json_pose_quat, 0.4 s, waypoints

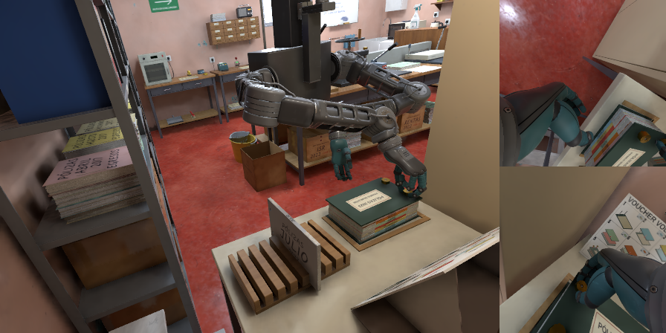R 560 -66 83, 0 0 -100, 100 0 0, 16, tips 14 33 123, 24 64 124, 6 64 124, -10 41 64. L 342 -54 58, 80 -55 -25, 20 -14 97, 41, tips 15 -19 124, 21 -74 125, 4 -75 125, -13 -75 121. Base. Camera 918 -785 569, -78 43 -45, 54 83 -12
{"right": {"position": [0.560, -0.066, 0.083], "rotation": [0.001, 0.709, 0.706, 0.000], "gripper": 0.016, "thumb": [0.014, 0.033, 0.123], "index": [0.024, 0.064, 0.124], "middle": [0.006, 0.064, 0.124], "ring": [-0.010, 0.041, 0.064]}, "left": {"position": [0.342, -0.054, 0.058], "rotation": [0.544, 0.700, 0.366, 0.284], "gripper": 0.041, "thumb": [0.015, -0.019, 0.124], "index": [0.021, -0.074, 0.125], "middle": [0.004, -0.075, 0.125], "ring": [-0.013, -0.075, 0.121]}, "base": [0.000, 0.000, 0.000]}

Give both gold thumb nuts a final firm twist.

{"right": {"position": [0.561, -0.066, 0.080], "rotation": [0.000, 0.864, 0.503, -0.002], "gripper": 0.000, "thumb": [0.018, 0.060, 0.112], "index": [0.022, 0.049, 0.119], "middle": [0.006, 0.050, 0.118], "ring": [-0.010, 0.041, 0.060]}, "left": {"position": [0.342, -0.054, 0.060], "rotation": [0.545, 0.699, 0.366, 0.284], "thumb": [0.015, -0.018, 0.124], "index": [0.021, -0.075, 0.125], "middle": [0.004, -0.076, 0.125], "ring": [-0.012, -0.075, 0.121]}}
